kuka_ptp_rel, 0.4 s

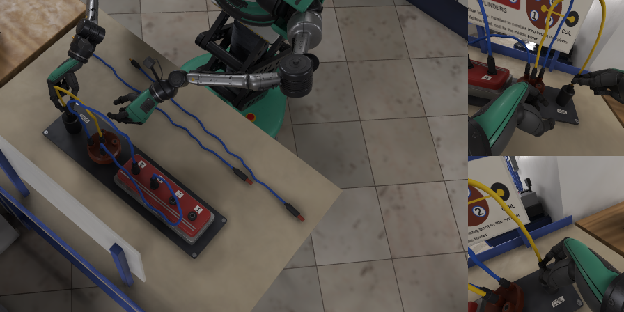R joints 110 36 -88 77 54 -50 111, 773 -111 131, 47 61 -64, 78 -62 -1, 1, tips 17 37 123, 17 61 125, 7 46 62, -10 43 56, -22 42 50. L joints 123 32 -112 95 49 -34 134, 677 -27 87, 27 -75 -60, -94 -34 0, 15, tips 15 -26 124, 15 -69 126, 6 -43 74, -10 -40 66, -21 -39 60. Torso joints 154. Base. Camera 1173 629 1559, -37 -18 -91, -61 78 10

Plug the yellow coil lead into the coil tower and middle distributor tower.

R: PTP_REL {A1 -1.34, A2 0.10, A3 -0.18, A4 0.49, A5 -1.64, A6 0.70, A7 1.27}
R: GRIP(0.0)
L: PTP_REL {A1 -0.05, A2 -0.10, A3 -0.04, A4 -0.23, A5 0.14, A6 0.13, A7 -0.13}
L: GRIP(15.1)
